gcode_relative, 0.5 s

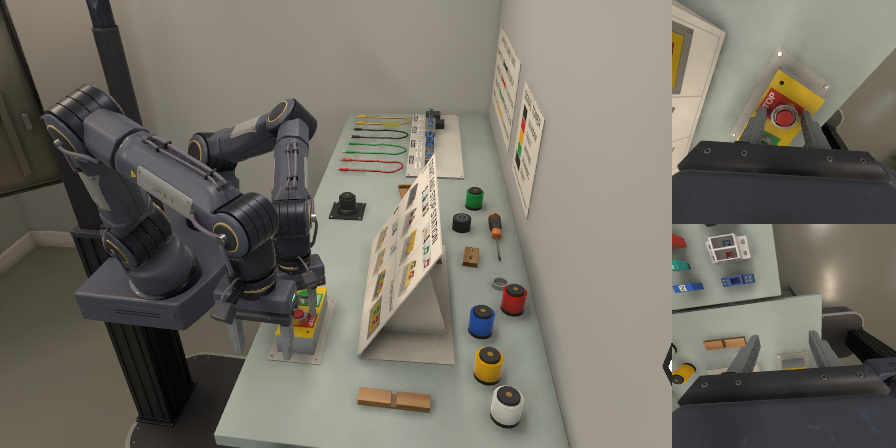R 422 -461 200, -1 0 -100, -100 1 1, 67. L 407 -237 72, -1 -1 -100, -87 -49 1, 47. Base. Camera 669 -996 769, -19 83 -52, 98 20 -4

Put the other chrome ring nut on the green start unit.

T2 G91 G1 X0.4 Y-0.6 Z19.6 A0.1 B0.1 C7.2 S47.3
